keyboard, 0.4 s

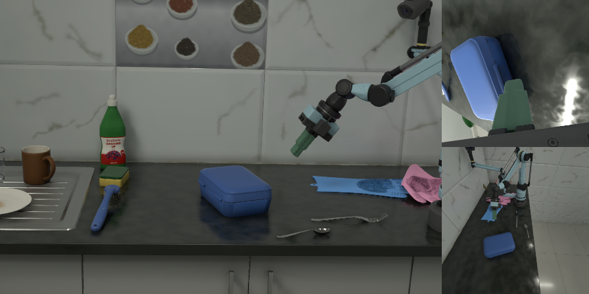R 224 573 1920, -58 82 -1, 80 57 18, 0. Camera 1565, 1 28 96, 100 -3 0

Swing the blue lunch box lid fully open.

> a45 f52 s16 k6 q12 j6
